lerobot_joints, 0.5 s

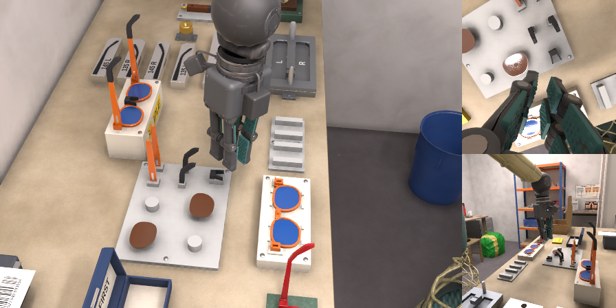R joints 129 4 51 96 -49 -56 102, 699 157 119, 6 4 -100, -57 -82 -7, 15. Torso joints 513. Camera 566 748 684, 16 -71 -69, -97 -24 2
{"j1.pos": 129.5, "j2.pos": 3.9, "j3.pos": 51.4, "j4.pos": 96.1, "j5.pos": -49.5, "j6.pos": -55.6, "j7.pos": 101.6, "grip.pos": 13, "t1.pos": 513.4}

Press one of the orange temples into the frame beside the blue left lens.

{"j1.pos": 125.5, "j2.pos": 5.4, "j3.pos": 55.4, "j4.pos": 87.9, "j5.pos": -57.3, "j6.pos": -61.9, "j7.pos": 68.6, "grip.pos": 16, "t1.pos": 514.1}
